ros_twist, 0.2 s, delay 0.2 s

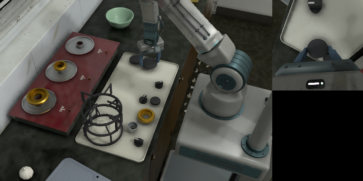R 413 -248 40, 0 0 -100, 76 65 0, 72. Camera 100 828 1067, 22 -64 -74, -94 -34 1

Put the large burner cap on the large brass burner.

twist: {linear: {x: 0.156, y: 0.186, z: 0.066}, angular: {x: 0.00, y: -0.01, z: 0.21}}
gripper: {position: 0.062}
